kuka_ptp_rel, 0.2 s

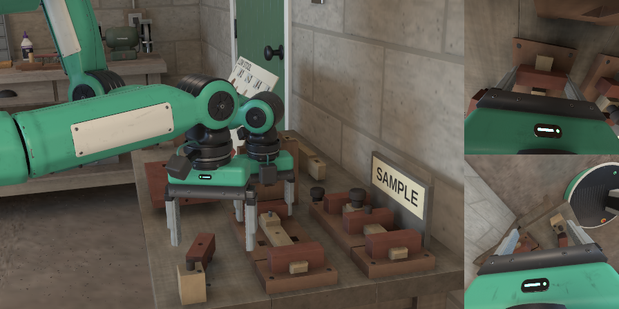R joints 25 27 -47 96 -143 94 135, 513 -170 129, 0 0 -100, -100 2 0, 102. L joints 13 -7 -9 76 -6 -91 123, 545 136 42, -1 2 -100, 92 39 0, 91. Torso joints 871. Base. Camera 698 -900 495, -19 93 -30, 98 19 -4

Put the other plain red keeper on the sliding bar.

L: PTP_REL {A1 -0.08, A2 0.03, A3 0.00, A4 0.08, A5 -0.03, A6 -0.05, A7 -0.01}
L: GRIP(102.4)
